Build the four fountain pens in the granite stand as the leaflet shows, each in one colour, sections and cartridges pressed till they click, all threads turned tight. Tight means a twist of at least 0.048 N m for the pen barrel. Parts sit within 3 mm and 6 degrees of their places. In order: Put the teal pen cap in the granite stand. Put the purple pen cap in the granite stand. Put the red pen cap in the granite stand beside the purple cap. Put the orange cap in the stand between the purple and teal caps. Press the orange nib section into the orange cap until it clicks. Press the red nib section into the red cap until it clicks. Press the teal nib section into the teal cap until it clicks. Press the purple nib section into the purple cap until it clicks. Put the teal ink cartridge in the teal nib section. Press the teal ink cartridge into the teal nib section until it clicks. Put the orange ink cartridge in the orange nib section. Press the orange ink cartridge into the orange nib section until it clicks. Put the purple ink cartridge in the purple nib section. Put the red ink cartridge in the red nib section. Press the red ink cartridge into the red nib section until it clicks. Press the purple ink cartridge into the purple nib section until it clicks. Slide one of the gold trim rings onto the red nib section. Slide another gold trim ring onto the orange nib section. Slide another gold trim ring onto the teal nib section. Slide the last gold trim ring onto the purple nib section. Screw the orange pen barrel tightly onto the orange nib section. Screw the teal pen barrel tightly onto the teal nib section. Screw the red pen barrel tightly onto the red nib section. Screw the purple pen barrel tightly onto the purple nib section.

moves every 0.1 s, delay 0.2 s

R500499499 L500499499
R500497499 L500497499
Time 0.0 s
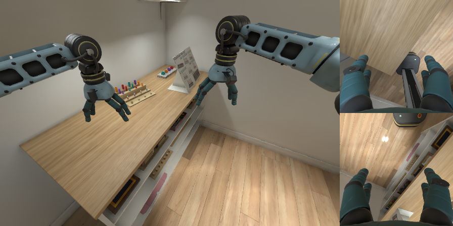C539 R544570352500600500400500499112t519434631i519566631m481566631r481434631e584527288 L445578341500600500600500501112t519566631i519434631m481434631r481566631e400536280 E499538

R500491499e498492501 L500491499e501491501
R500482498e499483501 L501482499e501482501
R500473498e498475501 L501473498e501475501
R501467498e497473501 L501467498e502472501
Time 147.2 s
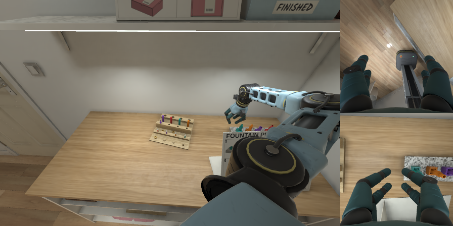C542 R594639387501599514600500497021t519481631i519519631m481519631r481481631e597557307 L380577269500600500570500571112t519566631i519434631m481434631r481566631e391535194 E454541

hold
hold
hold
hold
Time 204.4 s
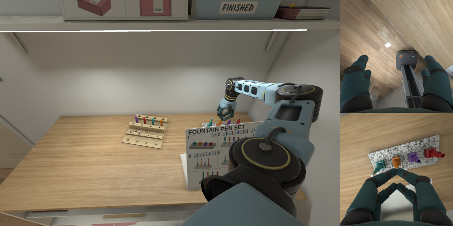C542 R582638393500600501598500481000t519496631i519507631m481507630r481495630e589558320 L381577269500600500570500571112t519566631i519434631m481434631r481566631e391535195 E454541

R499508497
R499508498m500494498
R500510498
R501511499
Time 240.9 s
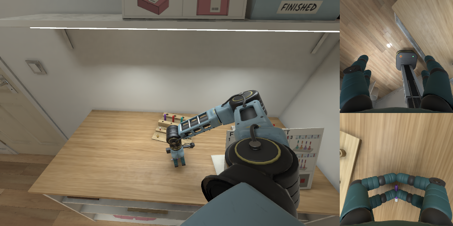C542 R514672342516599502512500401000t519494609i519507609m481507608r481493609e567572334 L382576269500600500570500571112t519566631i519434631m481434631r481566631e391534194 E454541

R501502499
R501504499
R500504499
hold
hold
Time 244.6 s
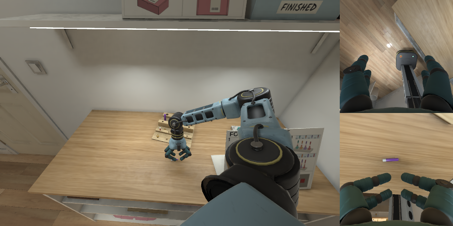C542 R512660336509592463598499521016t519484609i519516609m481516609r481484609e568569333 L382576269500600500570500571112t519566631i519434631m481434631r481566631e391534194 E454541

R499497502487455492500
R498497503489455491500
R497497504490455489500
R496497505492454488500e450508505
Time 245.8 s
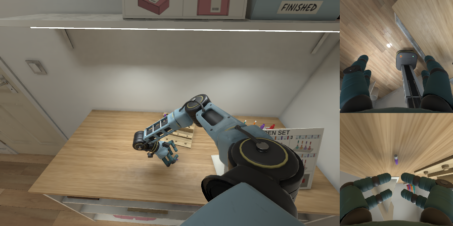C542 R510662342576564507490500600016t519484609i519516609m481516609r481484609e529580337 L382576269500600500570500571112t519566631i519434631m481434631r481566631e392534194 E454541

R501500499
hold
R500501499
R501506499
R502511499
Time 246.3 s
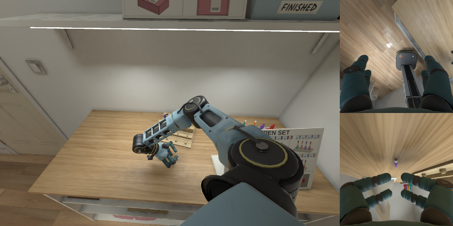C542 R510663342576564509488501599016t519484609i519516609m481516609r481484609e528580337 L382576269500600500570500571112t519566631i519434631m481434631r481566631e392534194 E454541

R503514499
R502514499
R501512499
R500508499
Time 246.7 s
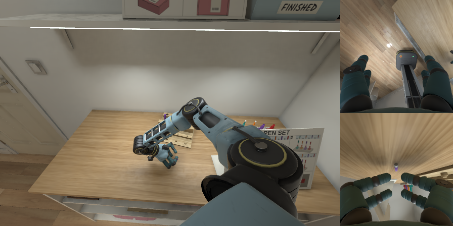C542 R510666342576564509488501599016t519484609i519516609m481516609r481484609e527582336 L382576269500600500570500571112t519566631i519434631m481434631r481566631e392534194 E454541

R501504499
hold
R501500499
hold
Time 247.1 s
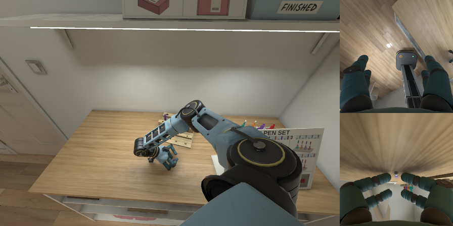C542 R510669342576564509488500599016t519484609i519516609m481516609r481484609e526583335 L382576269500600500570500571112t519566631i519434631m481434631r481566631e392534194 E454541

hold
Rt500505500i500495500m500495500r500505500
hold
Rt500505500i500495500m500495500r500505500
Rt500505500i500495500m500495500r500505500
Rt500505500i500495500m500495500r500505500
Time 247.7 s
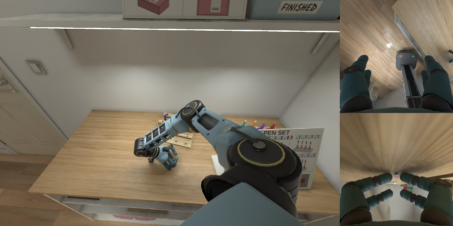C542 R510669342576564509488500599007t519488609i519512609m481512609r481488609e526583335 L382576269500600500570500571112t519566631i519434631m481434631r481566631e392534194 E454541

Rt500505500i500495500m500495500r500505500
Rt500505500i500497500m500495500r500505500
Rt500501499i500498498m500499499r500501499
Rt500501498i500496497m500498498r500502498
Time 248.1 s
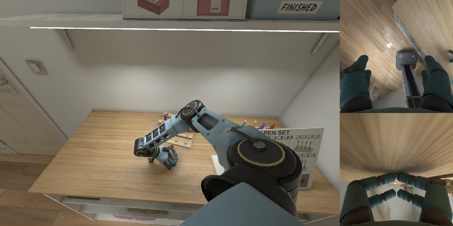C542 R510669342576564509488500599000t519492609i519508610m481508609r481493609e526583335 L382576269500600500570500571112t519566631i519434631m481434631r481566631e392534194 E454541

Ri500496496r500502497
Rt500503498i500495497m500497498r500504497
Rr500503498
hold
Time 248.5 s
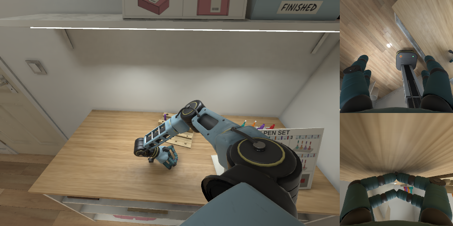C542 R510669342576564509488500599000t519492609i519507609m481507608r481494608e526583335 L382576269500600500570500571112t519566631i519434631m481434631r481566631e392534194 E454541

hold
R501496499
R501492499
R501489499t500502499i500497498m500498499r500502499
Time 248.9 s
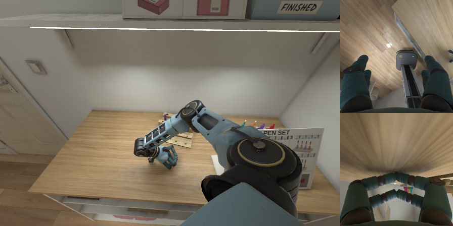C542 R510669342576564509488500599000t519493609i519507609m481507608r481494608e526583335 L382576269500600500570500571112t519566631i519434631m481434631r481566631e392534194 E454541

R501488500
R500488500
R500489500
R500492499i500497499
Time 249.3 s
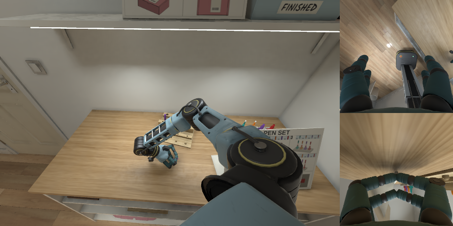C542 R510665342576564509488500599000t519493609i519507609m481507608r481494609e528581336 L382576269500600500570500571112t519566631i519434631m481434631r481566631e392534194 E454541

hold
R501498499
hold
hold
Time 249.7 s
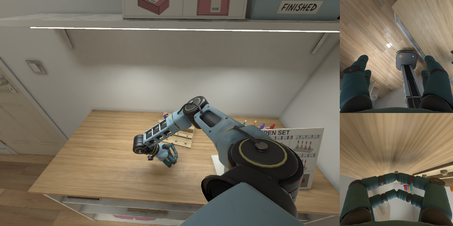C542 R510663341576564509488500599000t519493609i519507610m481507608r481494609e528580337 L382576269500600500570500571112t519566631i519434631m481434631r481566631e392534194 E454541

R501487501500502501500
R501475502500505504500
R501470506500511510500
R501474510500518515500
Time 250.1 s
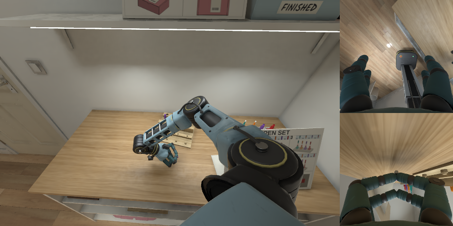C542 R510660342575565507490500600000t519493609i519507610m481507608r481494609e531578338 L382576269500600500570500571112t519566631i519434631m481434631r481566631e392534194 E454541

R500483513501523519500
R500490514502525520500
R499496514504526521500
R498499515505526521500
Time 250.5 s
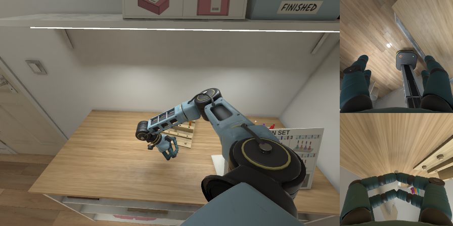C542 R510654345563578494511500599000t519493609i519507610m481507608r481494609e543572340 L382576269500600500570500571112t519566631i519434631m481434631r481566631e392534194 E454541

R498500515507526521500
R497501514508525520500
R497501514510525519500
R496502514512525518500
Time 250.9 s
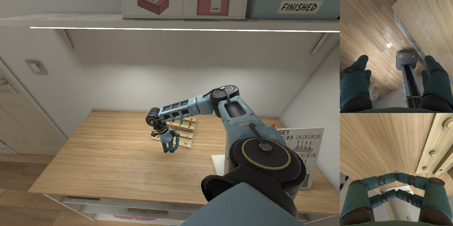C542 R508654350538591483541500591000t519493609i519507610m481507608r481494609e555569338 L382576269500600500570500571112t519566631i519434631m481434631r481566631e392534194 E454541

R496501515513525518500
R495501516514525517500i500497497
R495501516515526516500
R494501516517526514500i500496497
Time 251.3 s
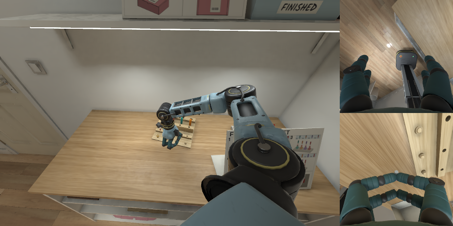C542 R506655356513599489566500575000t519493609i519507610m481507608r481494609e565567335 L382576269500600500570500571112t519566631i519434631m481434631r481566631e392534194 E454541

R494501516518525513500
R494501517519525512500r500503498
R494501518520525510500
R494501518520525509500
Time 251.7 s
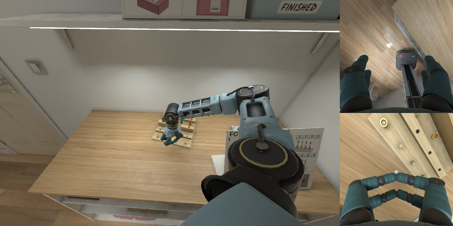C542 R504655362496600508586499551000t519493609i519507609m481507608r481494609e571566333 L382576269500600500570500571112t519566631i519434631m481434631r481566631e391534194 E454541

R494501519521526507500
R495501519522526505500
R494500520522526504500e480508508
R495500520522525502500e475511509
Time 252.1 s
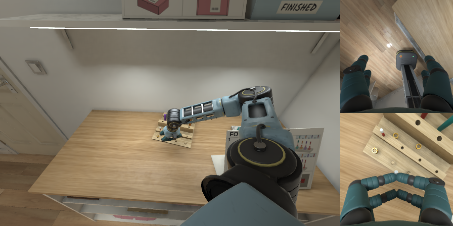C542 R501656370493594534598500522000t519493609i519507609m481507608r481494608e570568333 L382576269500600500570500571112t519566631i519434631m481434631r481566631e391534194 E454541

R495499522523525500500
R496500522523526498500
R496503522523526496500
R496507521522525495500
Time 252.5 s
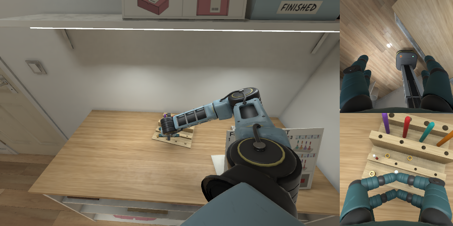C542 R500656379508580560599500488000t519493609i519507609m481507608r481494608e561572336 L382576269500600500570500571112t519566631i519434631m481434631r481566631e391535194 E454541

R498515516517520495500
R499520510512514496500
R500516504507508498500
R501508501
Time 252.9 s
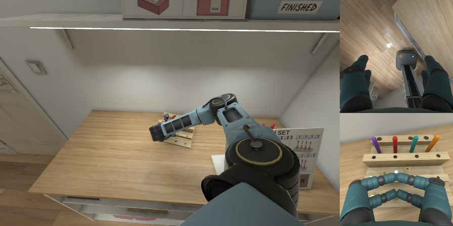C542 R500659385526566570594500465000t519493609i519507609m481507608r481494608e547580337 L382576269500600500570500571112t519566631i519434631m481434631r481566631e392534194 E454541

R501502499r500502499
hold
hold
Ri500497498
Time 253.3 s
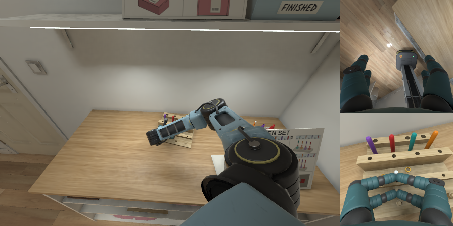C542 R500662386530563572592501461000t519493609i519507609m481507608r481494609e544583336 L382576269500600500570500571112t519566631i519434631m481434631r481566631e392534194 E454541

R501501500
R501503500
R501504500
R501504499
R501503499
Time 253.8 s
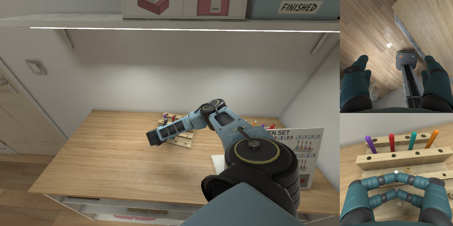C542 R500663387530563572592501461000t519493609i519507609m481507608r481494609e544583336 L382576269500600500570500571112t519566631i519434631m481434631r481566631e392534194 E454541

R501503499
R501502499
R501502499
R500502499
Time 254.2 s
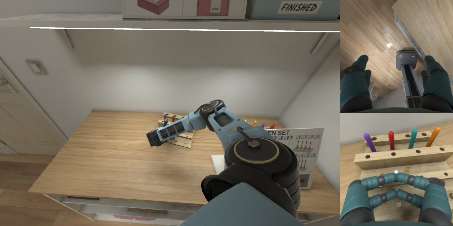C542 R500665387530563572592501461000t519493609i519507609m481507608r481494609e543584336 L382576269500600500570500571112t519566631i519434631m481434631r481566631e392534194 E454541

R500502499
R500502499
hold
R501501499
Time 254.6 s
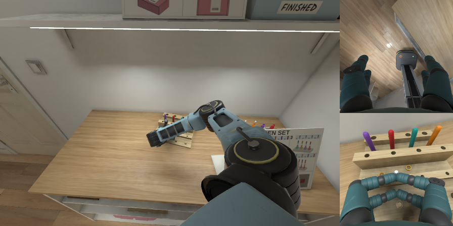C542 R500666387530563572592501461000t519493609i519507609m481507608r481494609e543584336 L382576269500600500570500571112t519566631i519434631m481434631r481566631e392534194 E454541

R501501499
hold
hold
hold
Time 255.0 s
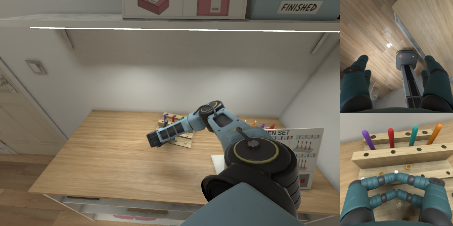C542 R500666387530563572592501461000t519493609i519507609m481507608r481494609e543584336 L382576269500600500570500571112t519566631i519434631m481434631r481566631e392534194 E454541

Rt500501499m500499499r500501499
Rt500501500i500499500m500499500
Rt500499500i500501500m500501500r500499500
Rt500497500i500504500m500503500r500497500
Rt500493500i500507500m500507500r500493500
Rt500492500i500508500m500508500r500492500
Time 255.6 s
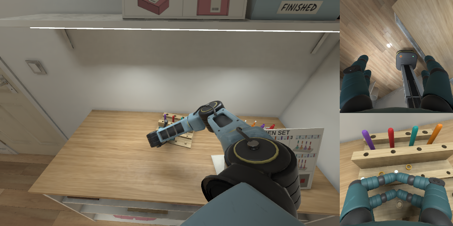C542 R500666387530563572592501461000t519492609i519508610m481508609r481493609e543584336 L382576269500600500570500571112t519566631i519434631m481434631r481566631e392534194 E454541

Rr500493500
hold
hold
hold
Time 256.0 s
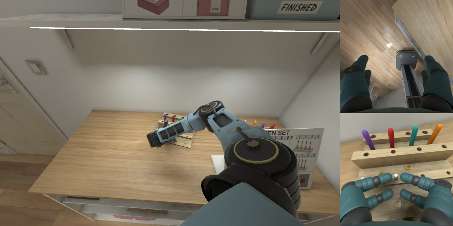C542 R500666387530563572592501461015t519484609i519515610m481515609r481485609e543584336 L382576269500600500570500571112t519566631i519434631m481434631r481566631e392534194 E454541

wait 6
R500489499495499501500
R500479498489499504500
R500476497477497509500
R500478496467496513500
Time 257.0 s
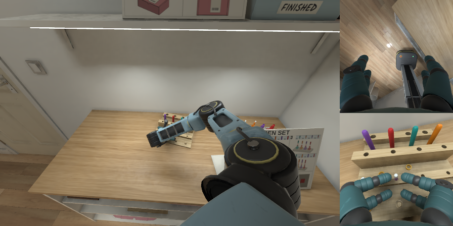C542 R500665386530565570592500461015t519484609i519516610m481516609r481484609e545582336 L382576269500600500570500571112t519566631i519434631m481434631r481566631e392534194 E454541

R500482496459495515500
R499483497456494516500
R499484498458494516500
R498486499462495514500
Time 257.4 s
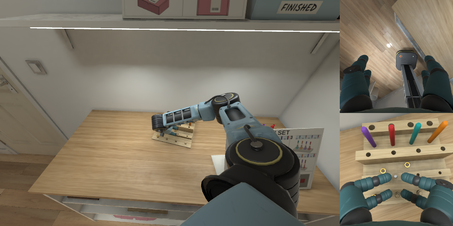C542 R500659385517590540594498465015t519484609i519516610m481516609r481484609e555574337 L382576269500600500570500571112t519566631i519434631m481434631r481566631e391535194 E454541

R498490499474497510500
hold
hold
hold
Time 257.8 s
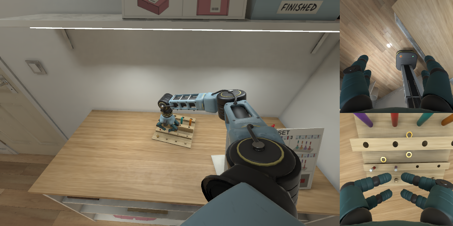C542 R499655384501600502596499471015t519484609i519516610m481516609r481484609e554573337 L382576269500600500570500571112t519566631i519434631m481434631r481566631e392534194 E454541

hold
Rm500501501
Rt500494508i500506507m500506508r500494508
Rt500480518i500521518m500521519r500479519
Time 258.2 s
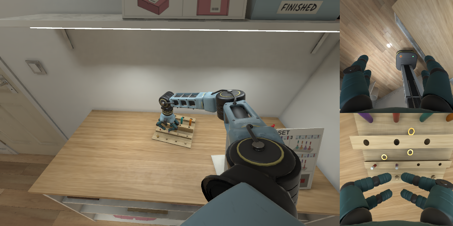C542 R499655384500600500596500471015t519484609i519516610m481516609r481484609e554573338 L382576269500600500570500571112t519566631i519434631m481434631r481566631e392534194 E454541

Rt500463522i500539522m500539522r500461522
Rt500458514i500541516m500540516r500459516
Ri500534506m500534506r500466506
Rt500483499
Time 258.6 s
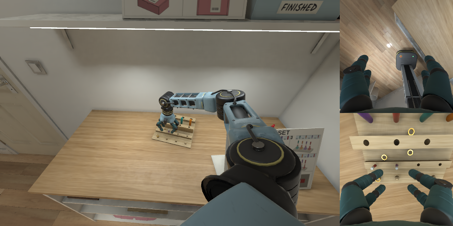C542 R499655383500600500596500471079t519451632i519547631m481547631r481453631e554573338 L382576269500600500570500571112t519566631i519434631m481434631r481566631e392534194 E454541

hold
Rt500497500
Rt500505500i500494500m500494500r500506500
Rt500513500i500488500m500488500r500512500
